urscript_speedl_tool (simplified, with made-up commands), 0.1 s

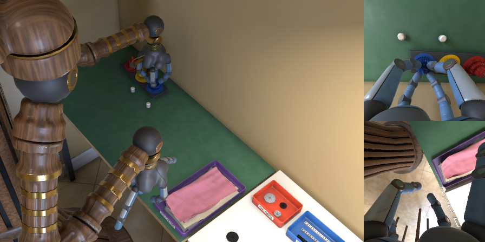R -73 1323 848, -3 100 4, 83 5 -55, 28, tips 0 -24 179, 146 0 157, 0 24 179, -146 0 158. L -76 1457 1508, 0 100 0, -100 0 7, 27, tips 0 23 179, 24 0 179, 0 -24 180, -23 0 179. Base. Camera 2297, 2 75 66, 100 -3 0

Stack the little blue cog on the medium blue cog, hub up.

right: speedl(in_tool([0.000, 0.000, 0.000, 0.00, 0.00, 0.00]), a=5)
right: rq_move(218)
right: set_thumb([0.000, 0.000, 0.000])
right: set_index([0.000, 0.000, 0.000])
right: set_middle([0.000, 0.000, 0.000])
right: set_ring([0.000, 0.000, 0.000])
left: speedl(in_tool([0.000, 0.000, 0.000, 0.00, 0.00, 0.00]), a=5)
left: rq_move(216)
left: set_thumb([0.000, 0.009, 0.001])
left: set_index([0.010, 0.000, 0.002])
left: set_middle([0.000, -0.010, 0.002])
left: set_ring([-0.010, 0.000, 0.002])
set_base([0.000, 0.000, 0.00])
